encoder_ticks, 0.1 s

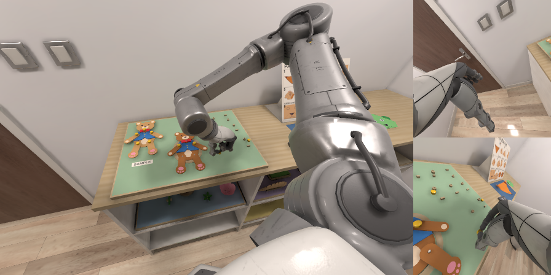R joints 102 70 -107 128 -92 99 -12, 412 -313 74, 0 0 -100, -8 -100 0, 0, tips 18 40 122, 19 62 124, 7 48 70, -11 45 63. L joints 58 78 -14 122 81 -103 51, 563 368 335, 0 0 -100, -100 0 0, 104, tips 9 10 133, 25 -112 135, 6 -113 135, -11 -113 131. Torso joints 595. Base. Head -35 42. Camera 122 -48 500, 61 -43 -67, -57 -82 0
3210,2842,825,3502,1002,3173,1911,0,18,40,122,19,62,124,7,48,70,-11,45,63,2713,2932,1893,3435,2973,878,2626,104,9,10,133,25,-112,135,6,-113,135,-11,-113,131,595,0,0,2048,1649,2526

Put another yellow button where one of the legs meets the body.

3221,2782,849,3442,999,3175,1843,0,19,45,121,19,59,122,7,48,71,-11,45,63,2713,2932,1892,3435,2972,878,2626,104,9,10,133,25,-112,135,6,-113,135,-11,-113,131,595,0,0,2048,1649,2526
